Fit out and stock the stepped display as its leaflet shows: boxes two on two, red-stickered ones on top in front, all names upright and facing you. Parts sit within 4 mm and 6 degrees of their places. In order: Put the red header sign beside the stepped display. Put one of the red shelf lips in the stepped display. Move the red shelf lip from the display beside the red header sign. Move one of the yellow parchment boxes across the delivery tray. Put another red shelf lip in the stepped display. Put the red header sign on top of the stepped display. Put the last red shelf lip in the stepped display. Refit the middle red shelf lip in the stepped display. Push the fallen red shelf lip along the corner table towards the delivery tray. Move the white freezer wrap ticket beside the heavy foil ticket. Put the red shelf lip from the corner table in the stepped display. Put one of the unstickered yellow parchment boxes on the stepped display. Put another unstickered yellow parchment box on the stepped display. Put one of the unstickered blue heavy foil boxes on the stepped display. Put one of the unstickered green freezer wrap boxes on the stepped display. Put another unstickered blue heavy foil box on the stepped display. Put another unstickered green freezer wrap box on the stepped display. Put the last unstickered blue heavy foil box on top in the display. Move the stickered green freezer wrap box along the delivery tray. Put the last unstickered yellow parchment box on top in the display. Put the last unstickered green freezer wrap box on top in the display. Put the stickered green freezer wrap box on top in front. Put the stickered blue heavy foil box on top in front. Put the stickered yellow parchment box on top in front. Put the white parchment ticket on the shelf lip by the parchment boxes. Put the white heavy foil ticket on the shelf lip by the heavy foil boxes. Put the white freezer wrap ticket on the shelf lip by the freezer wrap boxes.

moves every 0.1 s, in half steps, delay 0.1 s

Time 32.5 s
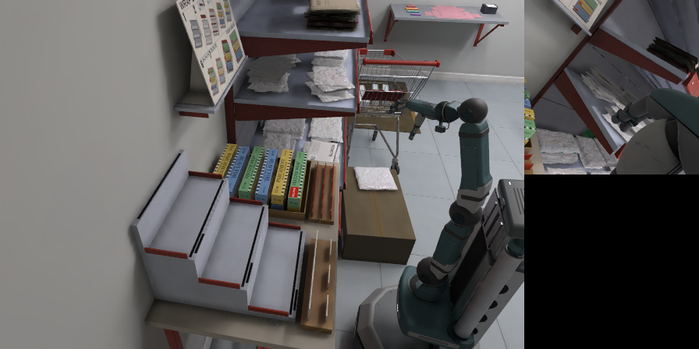C538 R619662522468588535447452570096t515488623i521606624m504606625e669716467

hold
E501510
E502535
E504569
E505601
E506620
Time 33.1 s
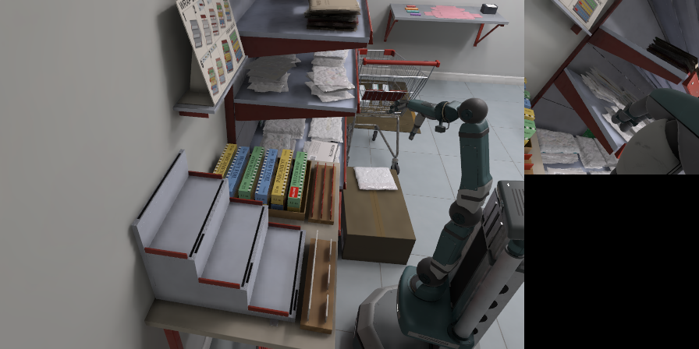C538 R619662522468588535447452570096t515488623i521606624m504606625e669716467

E507620
E506602
E504568
hold
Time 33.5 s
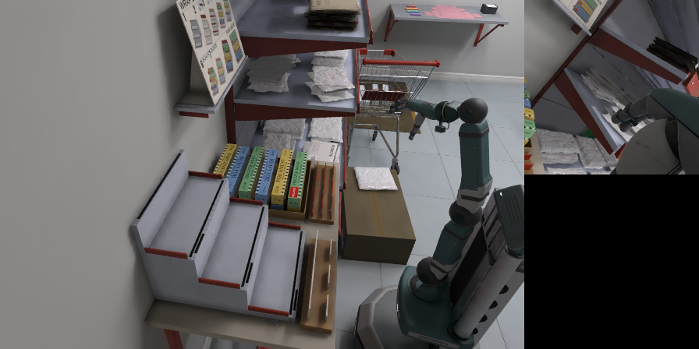C538 R619662522468588535447452570096t515488623i521606624m504606625e669716467

hold
hold
hold
hold
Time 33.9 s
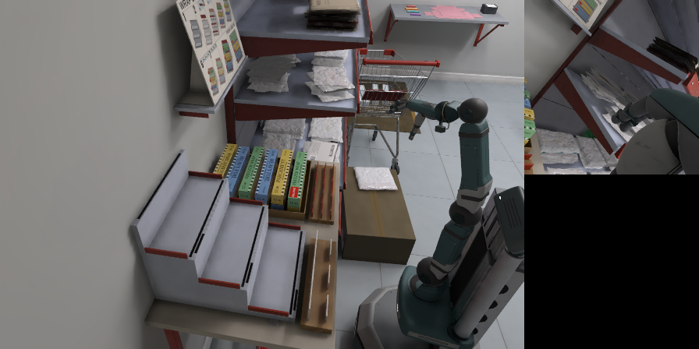C538 R619662522468588535447452570096t515488623i521606624m504606625e669716467

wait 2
R500496500e500498500
R500490500e500492500
R500484500e500482500
R500476500e502476499
R500468500e501468497
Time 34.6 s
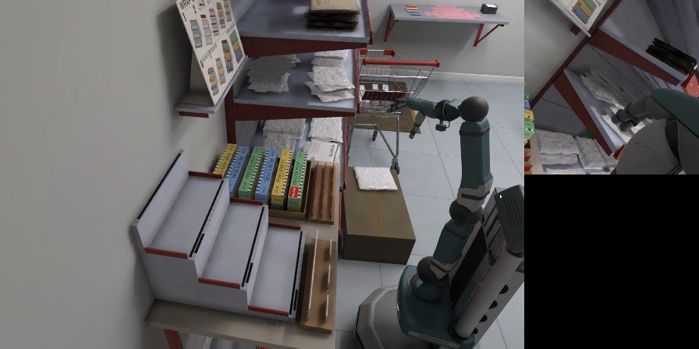C538 R619659522468588535447452570096t515488623i521606624m504606625e669712467

R500460500e500460500
R500454500e494456508
R500448500e479456526
R499448503e473458534
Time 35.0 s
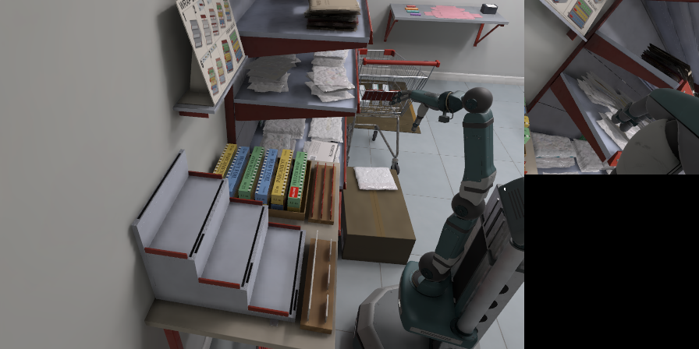C538 R619650522467588535447452570096t515488623i521606624m504606625e667704469

R499454503e486458515
R500458500e502458499
R501458497e504456494
R500456500e500456500
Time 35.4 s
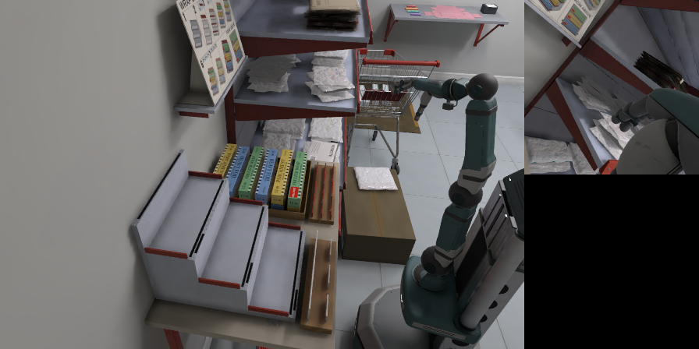C538 R619641522468588535447452570096t515488623i521606624m504606625e665695471

R500456500e499456503
R500454500e494458508
R500456500e501456497
R499456503e500456500
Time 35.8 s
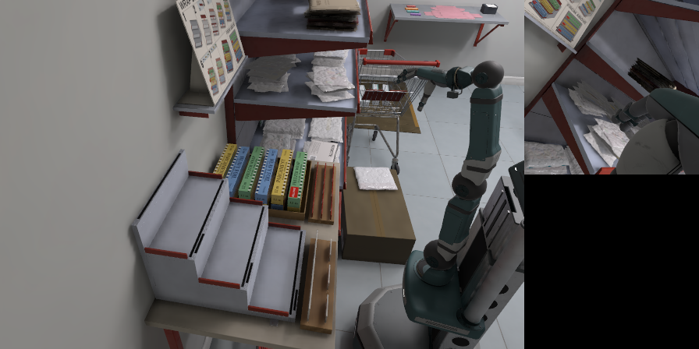C538 R619631522467588535447452570096t515488623i521606624m504606625e665686472

R500458500e506456494
R499456503e496458506
R502456499e499456503
R500456500e503456497
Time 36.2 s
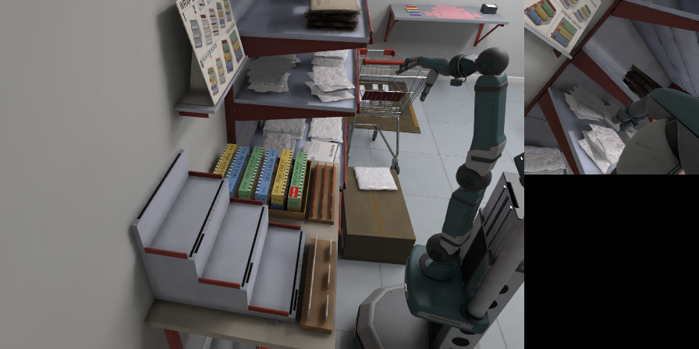C538 R619622522467588535447452570096t515488623i521606624m504606625e665677472

R500456500e500456500
R500456500e500456500
R499458503e503458495
R501456497e500456500
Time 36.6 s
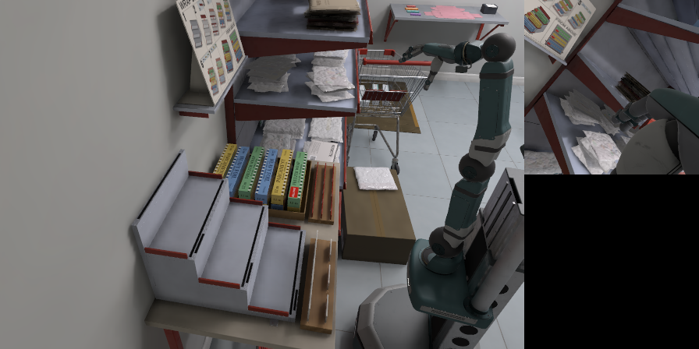C538 R619613522468588535447452570096t515488623i521606624m504606625e665668472

R499456498e501456497
R499456503e498456501
R500454500e497456503
R500454500e499456503
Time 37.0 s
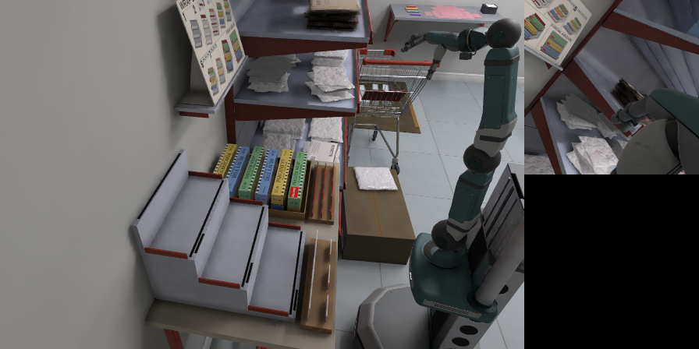C538 R619604522468588535447452570096t515488623i521606624m504606625e665659472

R500456500e501456497
R502458499e506456494
R500456500e500456500
R500456500e499456503
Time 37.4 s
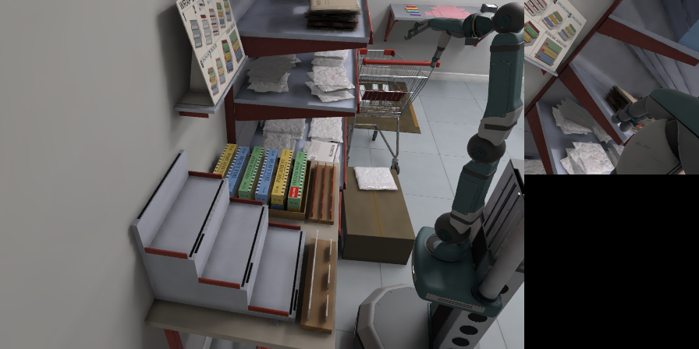C538 R619595522468588535447452570096t515488623i521606624m504606625e665649472

R498456501e500456500
R500458500e503456497
R500458500e504456494
R500458500e503456495
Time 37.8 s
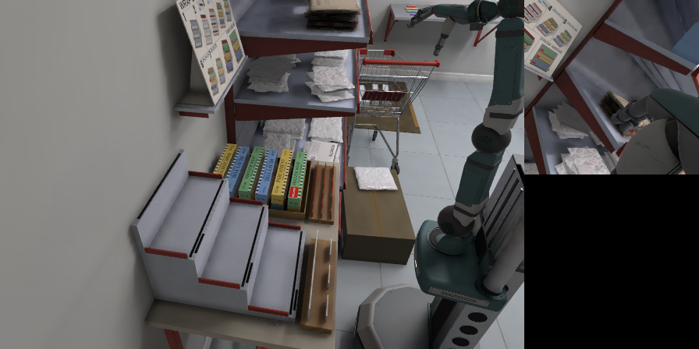C538 R619586522468588535447452570096t515488623i521606624m504606625e665640471

R500460500e509456489
R500464500e521458474
R500472500e525462469
R500480500e515476482
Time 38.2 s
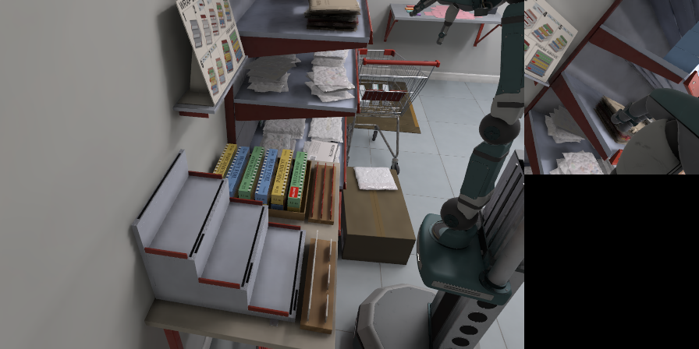C538 R619578522468588535447452570096t515488623i521606624m504606625e669632467

R500490500e503490497
Re499498503
hold
hold
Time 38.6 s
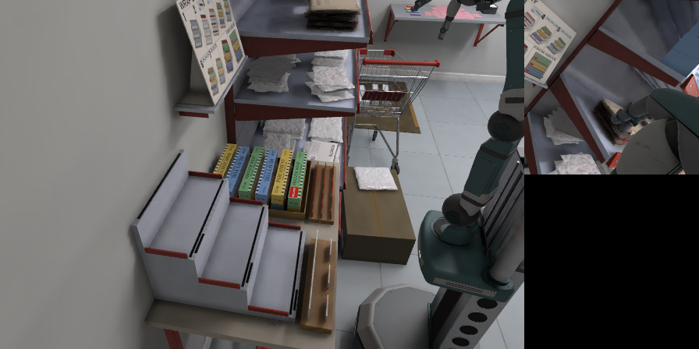C538 R619576522468588535447452570096t515488623i521606624m504606625e669630467

R500498500
R500492500e498494501
R500486500e500486500
R501478502e501476497
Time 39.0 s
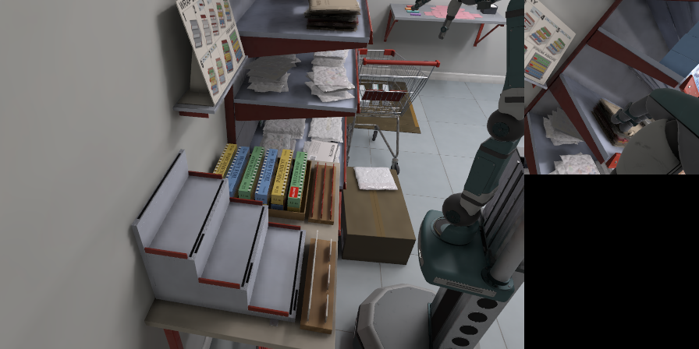C538 R619575522467588535447452570096t515488623i521606624m504606625e669629467

R501470502e500470500
R500462500e500462500
R500456500e497458503
R500450500e488456514
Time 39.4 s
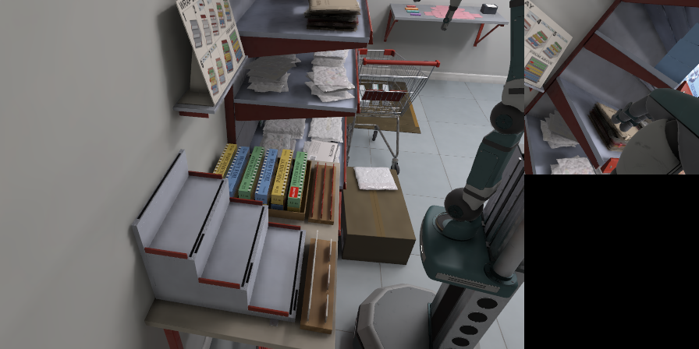C538 R619567522468588535447452570096t515488623i521606624m504606625e669622467

R498444501e468456538
R499448503e473456532
R499456503e492456509
R501458497e503456497
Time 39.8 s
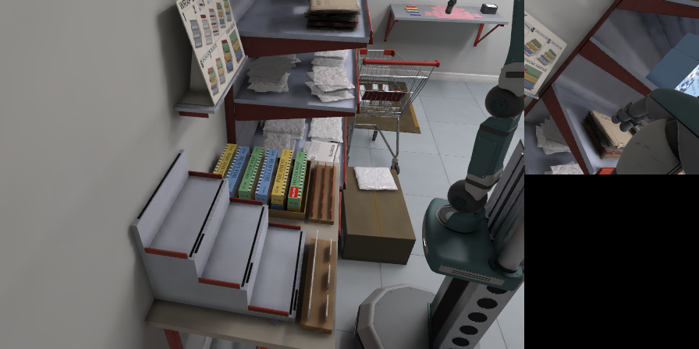C538 R619557522468588535447452570096t515488623i521606624m504606625e665613472

R501456497e502456499
R499456503e499456503
R499458503e504456494
R502456499e503456497
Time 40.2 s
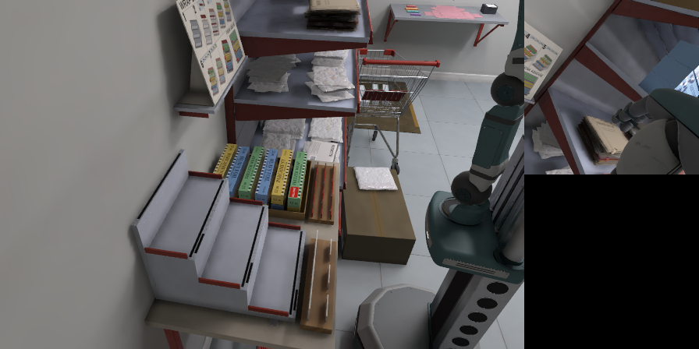C538 R619548522468588535447452570096t515488623i521606624m504606625e665604472

R501454497e496456506
R498456501e497458503
R499458503e503458497
R502458499e508456491
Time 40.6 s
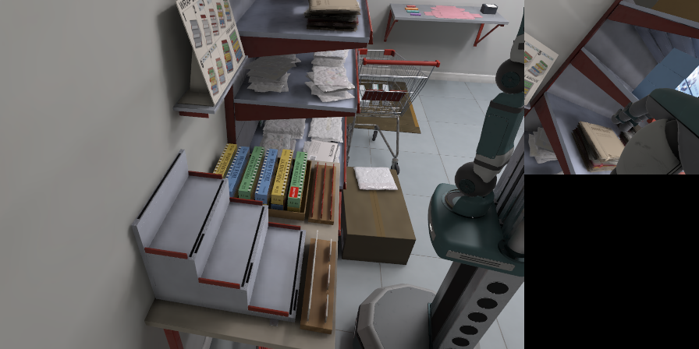C538 R619539522468588535447452570096t515488623i521606624m504606625e665594472

R502454499e499456503
R500456500e501456497
R499454503e494456506
R500456500e501456497
